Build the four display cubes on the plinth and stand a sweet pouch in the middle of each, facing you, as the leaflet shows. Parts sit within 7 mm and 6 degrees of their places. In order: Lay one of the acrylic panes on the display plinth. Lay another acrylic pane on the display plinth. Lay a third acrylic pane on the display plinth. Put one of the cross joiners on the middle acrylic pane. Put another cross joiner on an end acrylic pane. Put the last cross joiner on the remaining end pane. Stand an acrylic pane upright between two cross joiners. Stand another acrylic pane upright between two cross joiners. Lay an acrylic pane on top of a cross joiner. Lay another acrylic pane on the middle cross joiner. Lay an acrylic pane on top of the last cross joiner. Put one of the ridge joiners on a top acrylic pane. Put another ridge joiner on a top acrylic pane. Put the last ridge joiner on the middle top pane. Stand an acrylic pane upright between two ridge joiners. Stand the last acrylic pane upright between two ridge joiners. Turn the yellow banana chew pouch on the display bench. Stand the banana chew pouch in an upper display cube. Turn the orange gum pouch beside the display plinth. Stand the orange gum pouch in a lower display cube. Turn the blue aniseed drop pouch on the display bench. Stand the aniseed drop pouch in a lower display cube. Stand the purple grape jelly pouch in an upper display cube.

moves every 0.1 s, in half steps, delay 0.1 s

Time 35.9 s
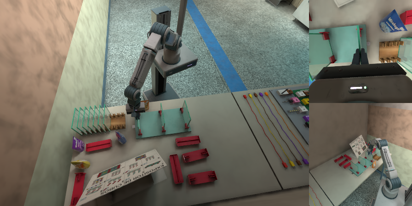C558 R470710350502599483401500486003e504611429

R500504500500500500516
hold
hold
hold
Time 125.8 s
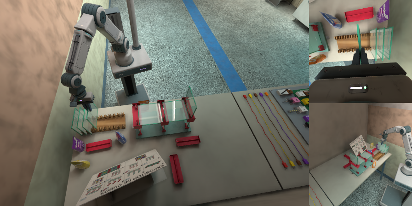C558 R401685353502599484401500486003e421592439

R599418503
R601422503
R606426503
R610432503
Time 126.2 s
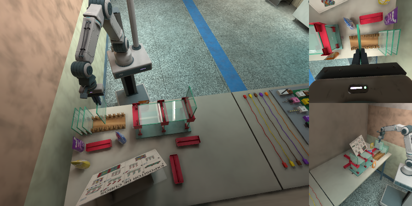C558 R421668354502599484401500486003e429587447

R613438503
R615444502
R619450502
R622460503
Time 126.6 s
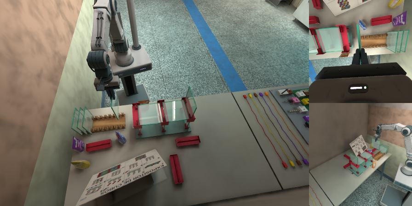C558 R448654355502599484401500486003e438585451

R625468504
R627478503
R628488502
R629500503
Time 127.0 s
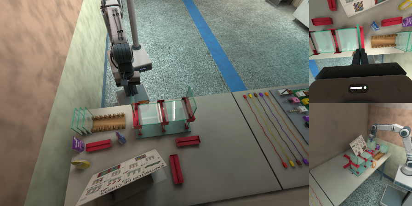C558 R471650355502599484401500486003e444587450

R628510504
R625522504
R619530502
R600538502
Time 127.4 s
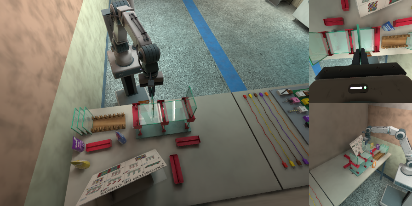C558 R498653356502599484401500486003e454592445

R575540502
R540540502
R514536501
R500524500
